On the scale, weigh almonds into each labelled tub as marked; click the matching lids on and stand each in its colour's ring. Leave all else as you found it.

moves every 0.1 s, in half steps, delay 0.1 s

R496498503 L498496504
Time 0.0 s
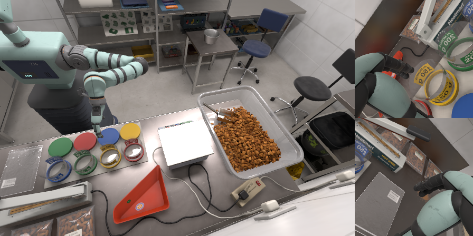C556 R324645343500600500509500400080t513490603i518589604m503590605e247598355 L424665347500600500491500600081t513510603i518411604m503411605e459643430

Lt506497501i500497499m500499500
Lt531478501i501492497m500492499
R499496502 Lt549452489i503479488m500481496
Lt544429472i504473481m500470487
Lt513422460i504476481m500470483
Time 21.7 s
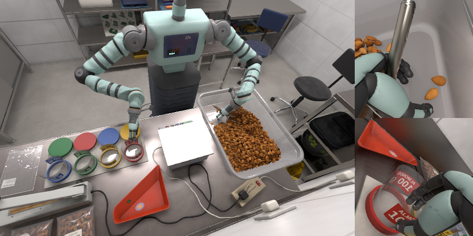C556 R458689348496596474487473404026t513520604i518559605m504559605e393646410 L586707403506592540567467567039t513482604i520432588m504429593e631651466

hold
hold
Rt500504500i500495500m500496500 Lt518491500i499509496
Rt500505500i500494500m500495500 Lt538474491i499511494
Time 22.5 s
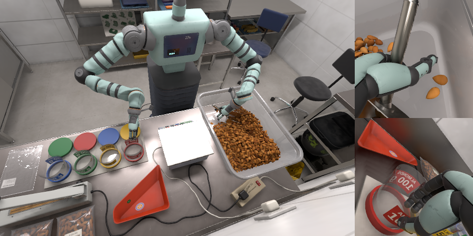C556 R458689348496596474487473404014t513526604i518551606m504553605e393646410 L586707403506592540567467567000t560438580i519446580m504429593e631651466

Rt500504500i500493500m500495500 Li500506492
Rt500504500i500493500m500494500 Li500505491
Rt500504500m500494500 Li500501499m500506496
Rt500505500m500494500 Li500501498m500507495
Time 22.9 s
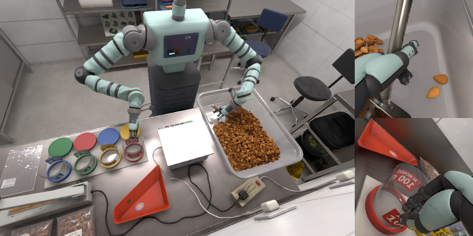C556 R458689348496596474487473404003t513530605i518545606m504547606e393646410 L586707403506592540567467566000t555421568i519453569m504429593e631651466

Rt500504499i500495499m500499499 L502498501i500501498m500508495
R501494503t501513495i499492497m500498498 Lm500507496
R499474502t502521491i499487494m500495496 Li500502496m500507496
R499448502t502522490i498485493 Li500502496m500507495
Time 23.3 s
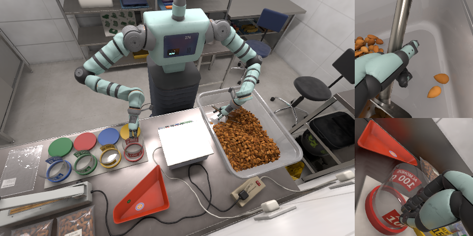C556 R458689348496596474487473404001t513531605i518543606m503545606e393646410 L586707403506592540567467566000t555421568i519454568m504438588e631651466

R501420503i499484493m501492496 Lm500506496
R502398501t503520491e494454477 Li500501496m500504497
R504392502e498444470 Lm500504496
R510396503500498500500 Li500501497m500504496
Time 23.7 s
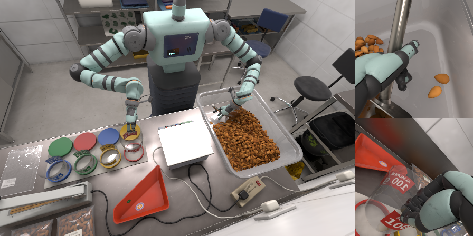C556 R458670348496596474487473404000t512532604i519541605m504546605e392639407 L586707403506592540567467566000t556422568i519455563m504445582e631651466

R536422508500490500500 Li500501497m500504496
R568452513500482500500 Li500501497m500503496
R591478517500476500500 Li500501497m500503496
R605492520500472500500 Li500500497m500503496
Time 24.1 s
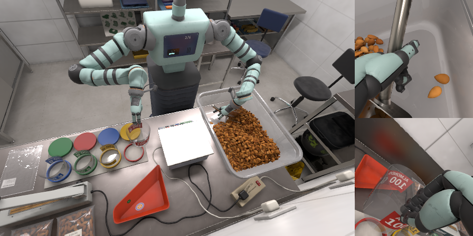C556 R469656350499596473496473404000t512532604i519541605m505546605e396634398 L586707403506592540567467566000t556422568i519456561m504450577e631651466

R609496522500470500500 Li500500497m500503496
R609496524500470500500 Li500500497m500503496
R609496524501470498500 Li500500497m500502496
R609498522501470498500t504521491i497487494 Li500500497m500502496
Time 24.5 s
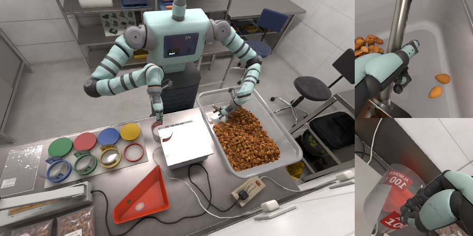C556 R493656354504596474518474405000t512532604i519541605m505546605e414642386 L587707403506591540567467566000t556422568i519456559m504453572e631651466

R609498522499470497500 Li500500497m500502496
R605500520499470497500 Lm500502496
R588510518498474499500 Li500500497m500502496
R565518514498482499500 Lm500501496
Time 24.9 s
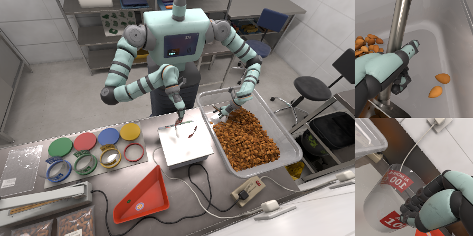C556 R517656358510596475538474411000t513532604i519541605m505546605e432646378 L587707403506591540567467566000t556422568i519457558m504455568e631651466

R534514509499490497500 Li500500497m500501496
R509504505 Lm500501496
Li500500497m500501496
L497496501m500501496
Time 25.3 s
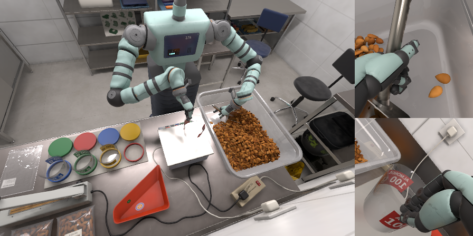C556 R524659360512596475544473414000t513532604i519541605m505546605e439648378 L587707403506591540567467566000t556422567i519457556m504457566e631651466

Li500500497m500501496
L499496502500500500500m500501496
Rt504522491
Li500500497m500501496
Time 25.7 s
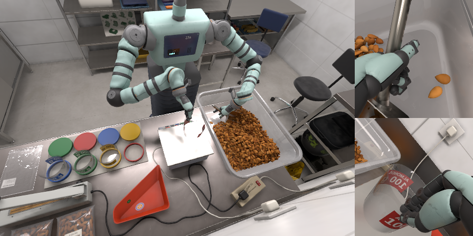C556 R523659360512596476544473414000t513532604i519541605m505546605e438649378 L587707404505591540567467566000t556422567i519458555m504458565e631651466

hold
R496498503 Lm500501496
Li500500497m500501496
hold
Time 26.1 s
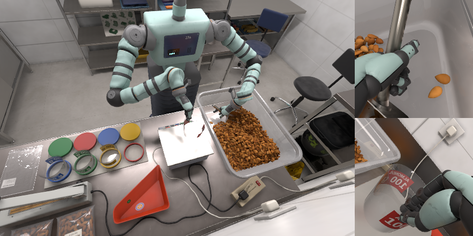C556 R523659360512596476544473414000t513532604i520541605m505546605e438649378 L587707404505591540567467566000t556422567i519459555m504459565e631651466

R497496501t505522490m499491495 Lm500501496
Li501500497
Lm500501496
Lm500501495
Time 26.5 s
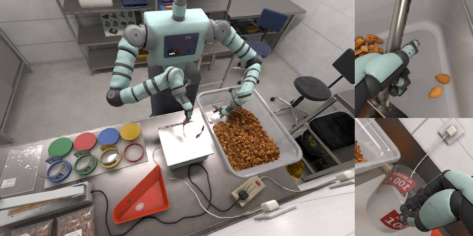C556 R523659360512596476544473414000t514532604i520542605m503545605e438649378 L587707404505591540567467567000t556422567i519460553m504459564e631651466

Li500499497
hold
Rt503522490i496485493m501493497
Li500499497m500500495
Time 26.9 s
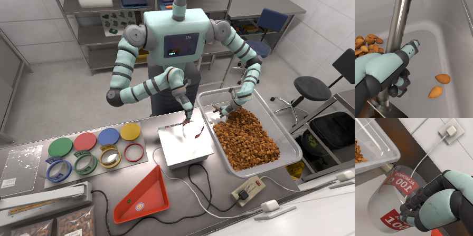C556 R523659360512596476544473414000t515532605i520542606m503545605e438649378 L587707404505591540567467567000t556422567i519460552m504461563e631651466

hold
Lm500500495
Lm500500495
Li500499497
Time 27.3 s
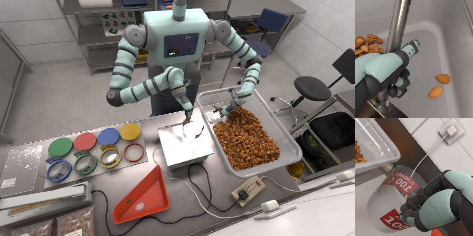C556 R523659360512596476544473414000t515532604i519542606m503545605e438649378 L587707404505591540567467567000t556422567i519460552m504462562e631651466

Lm500500495
R498504499502500501500 L511484497498500504500
R500512491506500501500 L529468493495500509500m500500495
R500518487508500502500 L533468493492500502500
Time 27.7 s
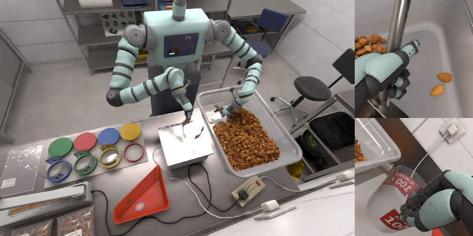C556 R523660359512597477544474414000t515532604i519542606m503545605e438649378 L588705403502592539568469567000t556422567i519460552m505464560e631651466

R501520485508500502500 L529480493490500488500m500500496
R501514489 L523492494493500476500m500500496
R500504496502500501500 L518494496491500470500m500500496
L513490498490500468500m500500496
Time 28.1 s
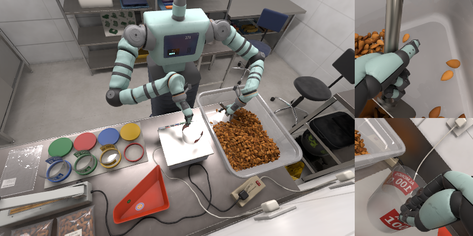C556 R523664356510598481544479413000t515532604i519542606m503545605e437649379 L594702401512593534564467569000t557422567i519460551m505464556e634647468

Rt502522490m501492496 L513486498490498468500
L504470500489500469500i500499497m500500496
L494444503488500471500m500500496
L486428506490500472500
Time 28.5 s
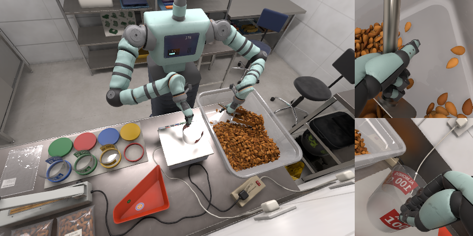C556 R524664356510598482544479413000t514532604i519542606m504545605e438649378 L597699400530591528557459571000t557422568i519460551m505464555e635644466

L481426506492500473500m500499496e505468469
L481428506491500470500i500499497m500499496e500472462
L484436505490500468500
L488458505493500476500m500499496
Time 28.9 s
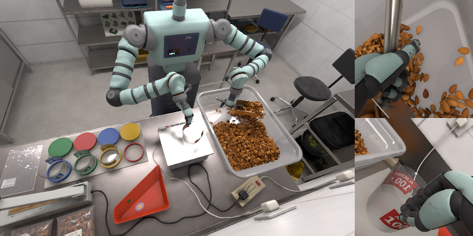C556 R524664356510598482544479413000t514532604i519542606m505545605e438649378 L594682401551583521547453575000t557423568i519461550m505464552e636637460

L494480503497500489500m500499496
hold
L499496502m500499496
hold
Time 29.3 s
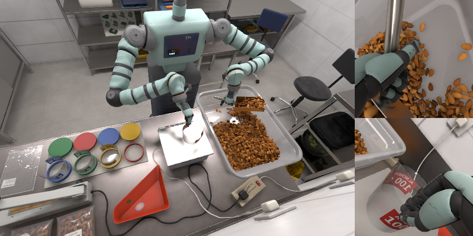C556 R524664356510598482544479413000t514532604i519542606m505545605e438649378 L593679401557580519543451576000t557423568i519461550m505464551e636634456

hold
Li500499497m500499496
L495496502
hold
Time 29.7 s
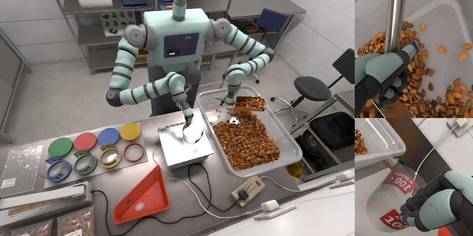C556 R524664356510598482544479413000t514532604i519542606m505545605e438649378 L593679401557580519543451576000t557423568i519461549m505464549e636634456

Lm500499496
hold
hold
hold
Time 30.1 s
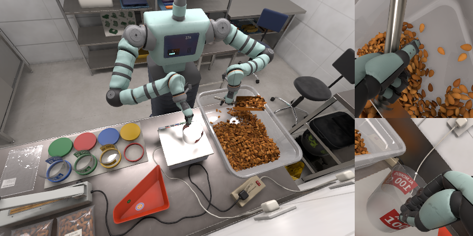C556 R524664356510598482544479413000t514532604i519542606m505545605e438649379 L593679401557580519543451576000t557423568i519462549m505464548e636634456

Lm500499497
hold
hold
Rt501515494i498490496m500495497
Rt500504499i499498499m500499499
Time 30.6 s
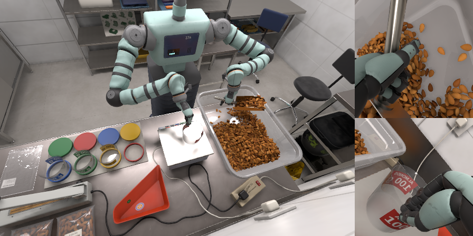C556 R524664356510598482544479413000t514532604i519542606m505545605e438649378 L593679401557580519543451576000t558423568i519462549m505464547e636634456

Rt500499500i500501500m500501500
Rt500499500m500501500
Rt500499500i500503501m500502500
Rt500499499i500504501m500503500
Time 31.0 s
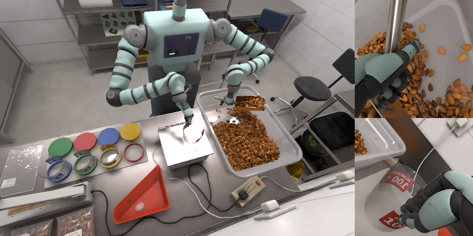C556 R524664356510598482544479413002t514529605i519542605m505546606e438649378 L593679401557580519543451576000t558423568i519462549m505464547e636634456

Rt500494499i500510500m500507500
Rt500488499i499517500m500511500
Rt499491500i499514500m499509500
Rt499496500i499509499
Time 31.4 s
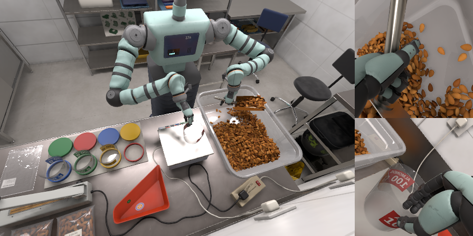C556 R524664356510598482544479413013t514524604i518549606m505552606e438649378 L593679401557580519543451576000t558423568i519462549m505464547e636634456

hold
hold
R498488504t500501500
R498462504
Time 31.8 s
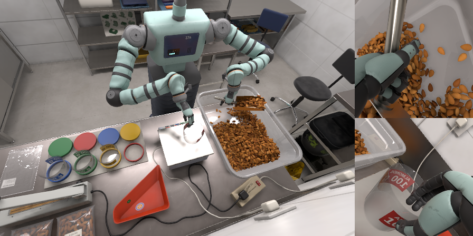C556 R524664356510598482544479413025t513520604i517558605m504558606e438649378 L593679401557580519543451576000t558423568i519462549m505464547e636634456

R496438503500498500500
R487432500500496500500
R469436495503490499500
R436446488507480499500
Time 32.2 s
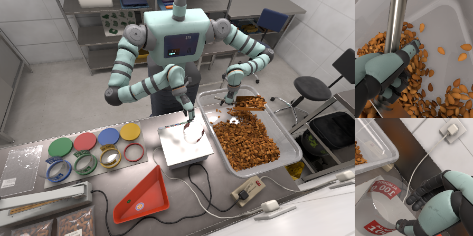C556 R523653356510598482545479413024t513521604i517558605m504558606e438643375 L593679401557580519543451576000t558423568i519462549m505464547e636634456

R408454485507472499500
R398456482507468499500
R398456482507468499500
R401458481507468499500e416482551
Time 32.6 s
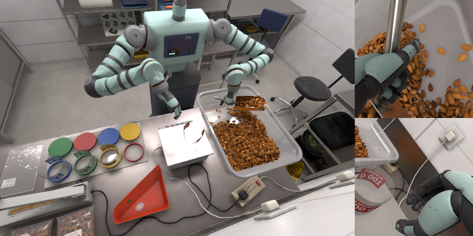C556 R503642352514599490564483425024t513521604i517558605m504558606e418636380 L593679401557580519543451576000t558423568i519462549m505464547e636634456

R403458482509468500500e432486547
R401458481509470500500e446482541
R401458481507470499500e457480534
R401458481507468499500e468478526
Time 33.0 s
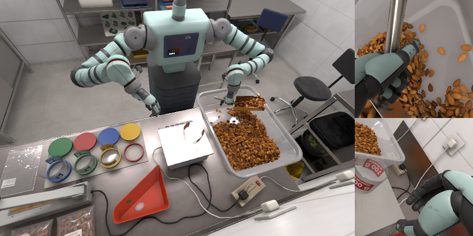C556 R482633348516599500580486441024t513521604i517558605m504558606e402632391 L593679401557580519543451576000t558423568i519462549m505464547e636634456

R401458481509468500500e478474516
R403458482509468500500
R403460482509468500500
R401458481509468500500
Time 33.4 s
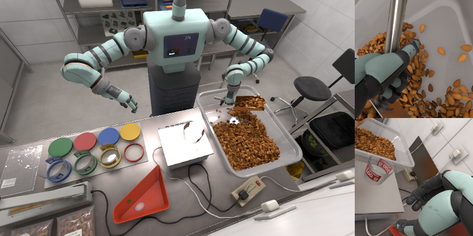C556 R460624344517598509591488462024t513521604i517558605m504558606e396626395 L593679401557580519543451576000t558423568i519462548m505464547e636634456

R414464483508472502500
R452480492504484502500
hold
hold
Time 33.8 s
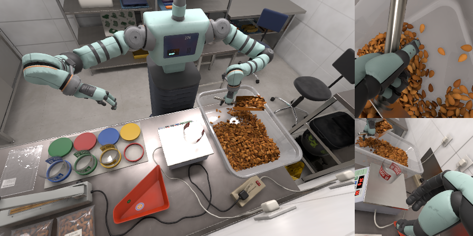C556 R446618342516598515596488476024t513521604i517558605m504558606e395617395 L593679401557580519543451576000t558423568i519462548m505464547e636634456

R501500503501500503500
hold
hold
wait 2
R503498504
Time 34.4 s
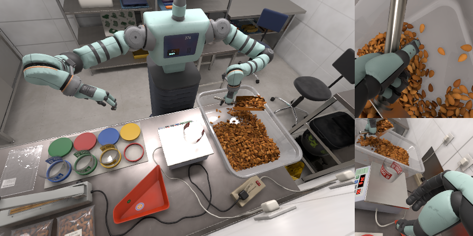C556 R446618341515598516597489477024t513521604i517558605m504558606e395616395 L593679401557580519543451576000t558423568i519462548m505464547e636634456

R504498505
hold
hold
L472486480499506506500
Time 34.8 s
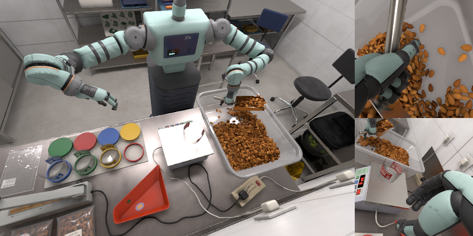C556 R446618342514598516597490476024t513521604i517558605m504558606e395617395 L593679401557580519543451576000t558423568i519462548m505464547e636634456

L444476456499514515500
L433474446500516518500
L433474446501516519500
L434474449499516520500
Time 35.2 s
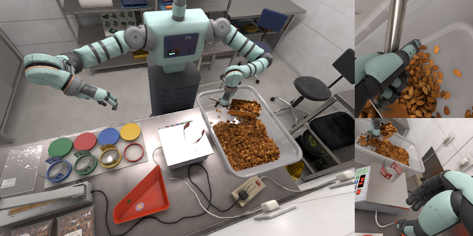C556 R446618342514598516597490476024t513521604i517558605m504558606e395617395 L581675392549586515555456571000t558423568i519462548m505464547e632635447

L436474450499516520500e462520452
L435474452499516520500
L436474450499516520500
L436474450499518520500
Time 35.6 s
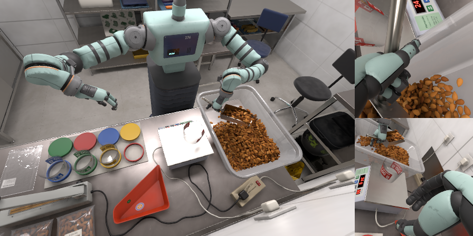C556 R446618342514598516597490477024t513521604i517558605m504558606e395616395 L566670380538592511569464563000t558423568i519462548m505464547e623638435

R501496503 L440476452497516519500
L463484471496510512500
hold
L501494503497500501500
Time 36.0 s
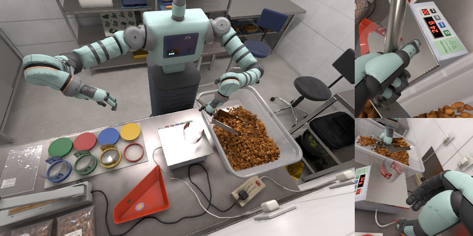C556 R446618341515598516597489476024t513521604i517558605m504558606e395616395 L556667371528596508578472556000t558423568i519462548m505464547e615639426

hold
L503496504
hold
hold
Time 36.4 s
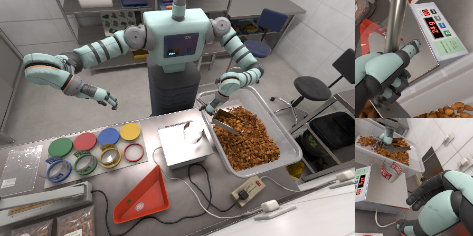C556 R446618342514598516597490476024t513521604i517558605m504558606e395616395 L556667371528596508578473556000t558423568i519462548m505464547e615639426

hold
L514474508508500511500
L526454511516500525500
L533446511521500529500e520484513
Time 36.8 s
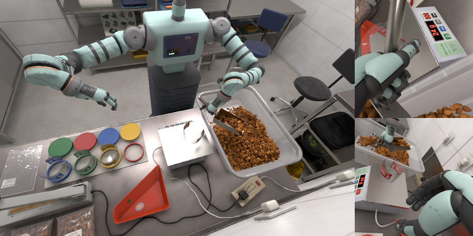C556 R446618341515598516597489476024t513521604i517558605m504558606e395616395 L557664372522597512580475555000t558423568i519462548m505464547e616638427

L533448511522500530500
L531450510522500530500
L533452506522500527500
L550468483512500516500
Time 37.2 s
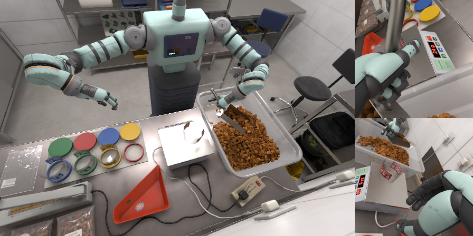C556 R446618342515598516597489476024t513521604i517558605m504558606e395616395 L563654374499596529585486551000t558423568i519462548m505464547e620634430

L557488465
L512496495
L459496535
L459496535
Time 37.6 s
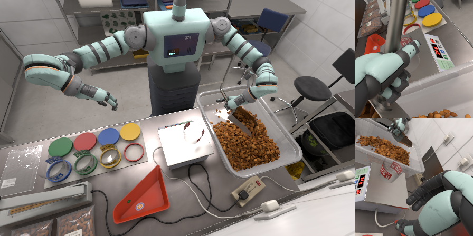C556 R446618341514598516597490476024t513521604i517558605m504558606e395616395 L570651371494594532585488551000t558423568i519462548m505464547e621631430

R499496506500500500500 L484496517
hold
L502498501500500500500
hold
